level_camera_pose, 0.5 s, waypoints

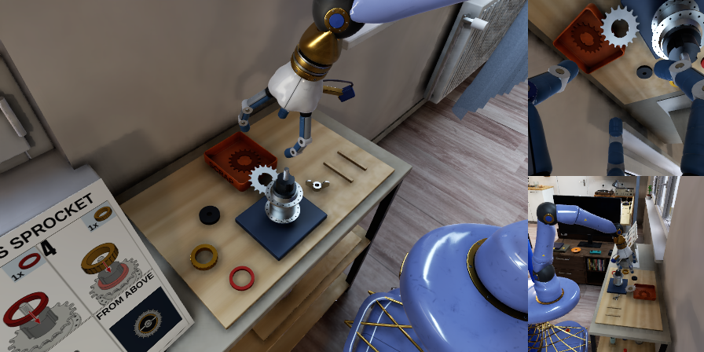R 28 431 498, -30 94 14, -38 1 -92, 88, tips 0 -52 147, 45 26 147, -45 26 147. Camera 635, 2 75 66, 100 -2 0
R507608374470594514462501408088t500500500i500500500m500500500

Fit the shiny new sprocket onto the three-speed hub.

R505635380481596518518522404089m499500500
